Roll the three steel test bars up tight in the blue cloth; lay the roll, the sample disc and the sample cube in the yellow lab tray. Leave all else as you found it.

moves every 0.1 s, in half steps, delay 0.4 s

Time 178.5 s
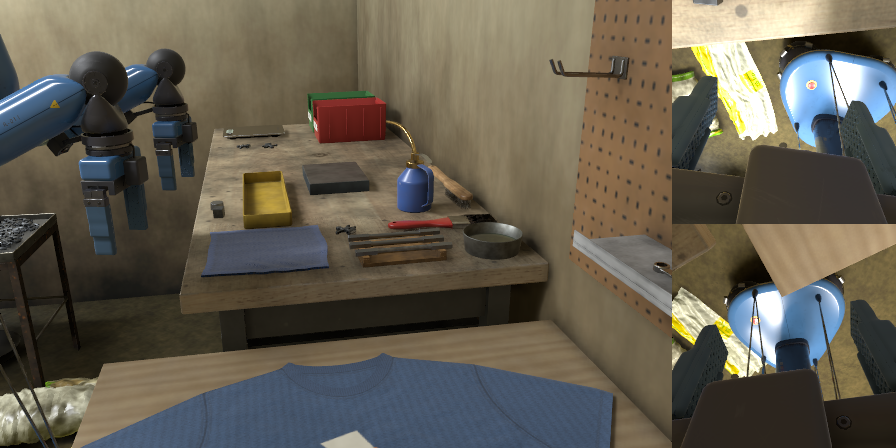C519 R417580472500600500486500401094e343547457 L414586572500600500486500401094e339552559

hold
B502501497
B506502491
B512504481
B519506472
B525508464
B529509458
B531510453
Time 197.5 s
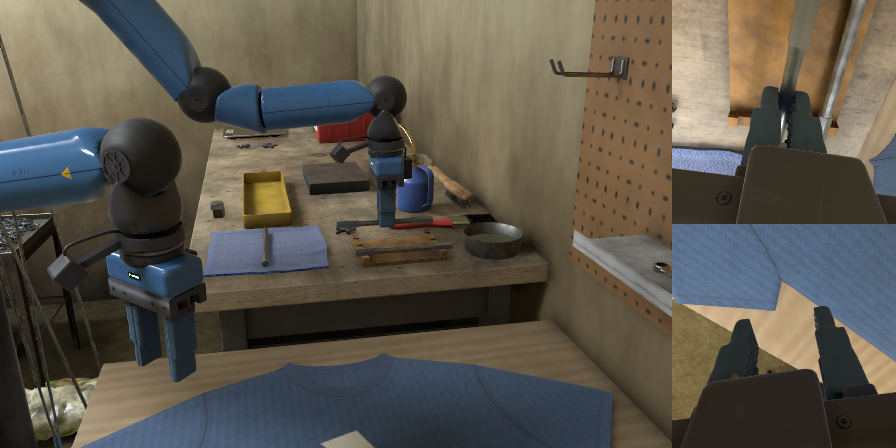C519 R449591402498600501582502443044e376537430 L519597530501600500505500400010e439536536

L454500507500536500500
L453500505500538500500
L453500505501538502500
L454502507501538502500
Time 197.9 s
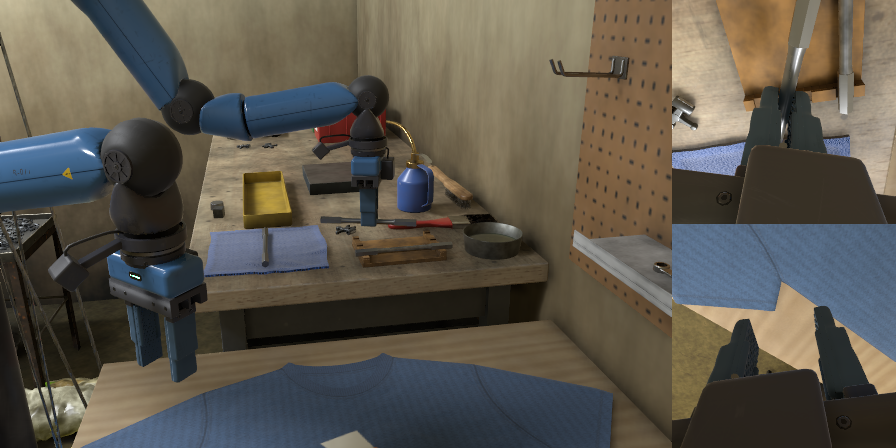C519 R449591402498600501582502443044e376537430 L510597531500600500477500403010e431541537

L454502507500538500500
L454500507500536500500
L452500506500536500500
L452500506500538500500
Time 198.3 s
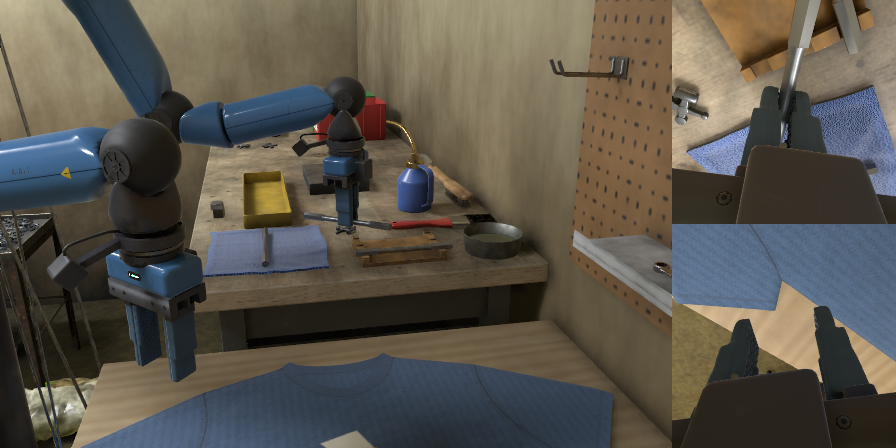C519 R449591402498600501582502443044e376537430 L500597532500600500450500413010e422546538

L454500507500538500500
L456500506500536500500
L454500507500536500500
L454500507500538500500
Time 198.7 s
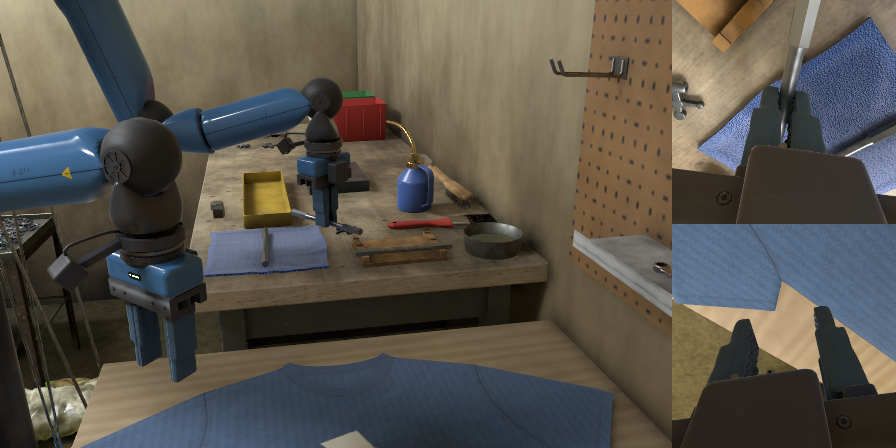C519 R449591402498600501582502443044e376537430 L490598534500600500427500431010e412549538

L453500505500538500500
L453500505501536502500
L459502507501536502500
L467506505500534500500
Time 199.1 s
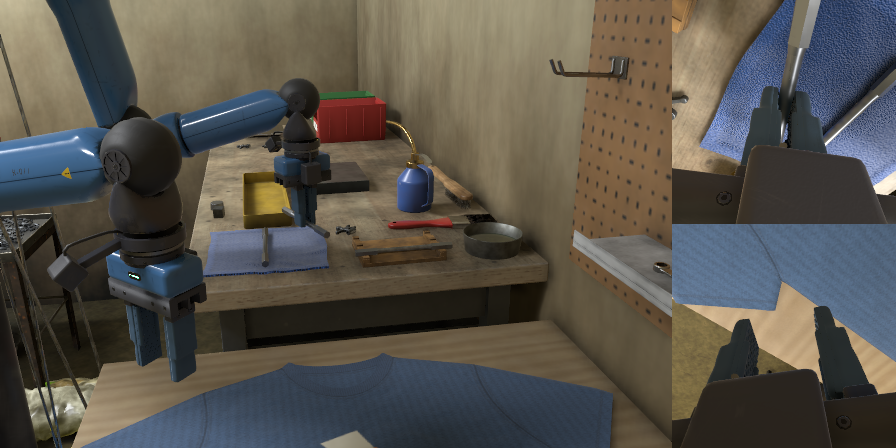C519 R449591402498600501582502443044e376537430 L480598535500600500411500455010e402552539

L473530505500524500500
L479552502500512500500
L487550502
L496538500500502500510
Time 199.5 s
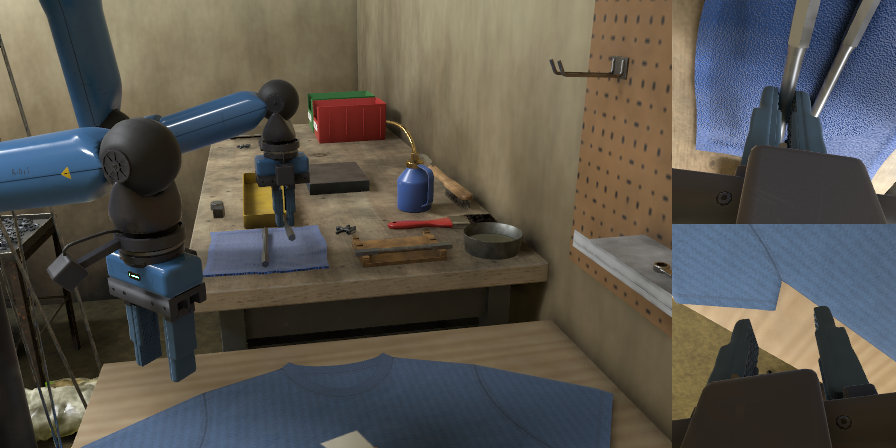C519 R449591402498600501582502443044e376537430 L471598537500600500402500481010e393553540

L500520500500500500505
L500506500
L500500500
hold
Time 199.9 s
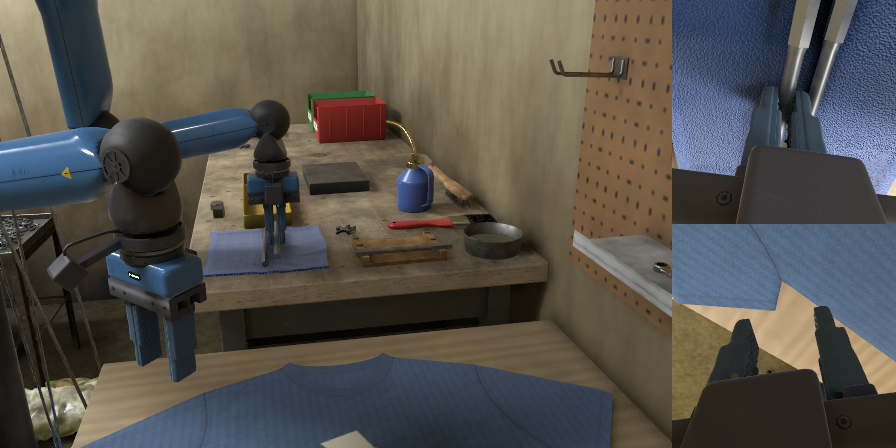C519 R449591402498600501582502443044e376537430 L467608537500600500401500490010e387553540

hold
hold
hold
L498482501
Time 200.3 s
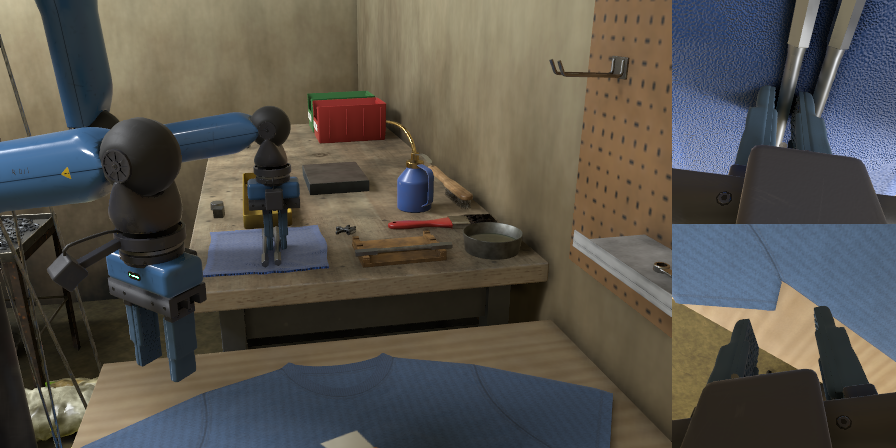C519 R449591402498600501582502443044e376537430 L467610537500600500401500490015e387553540

L502462499500500500512
L513446496
L523440493500498500500
L528456493500484500500
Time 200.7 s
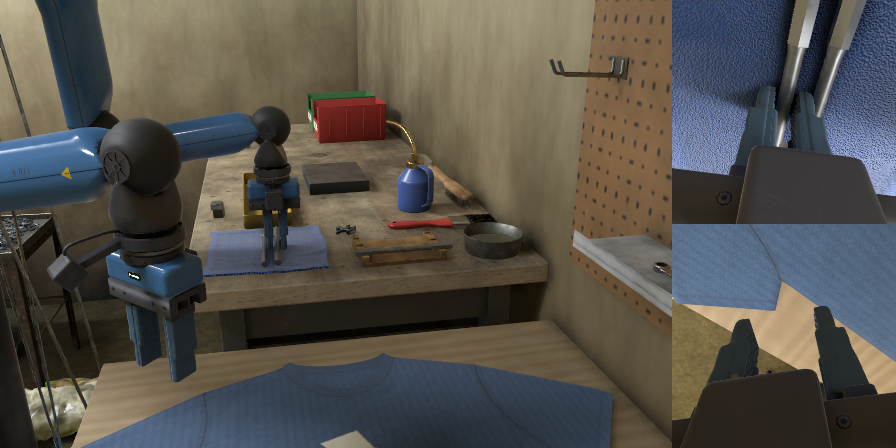C519 R449591402498600501582502443044e376537430 L467609537500600500401500490015e387553540

L526482494500470500500
L531496491500464500500
L539498489500462500500
L545498487500462500500
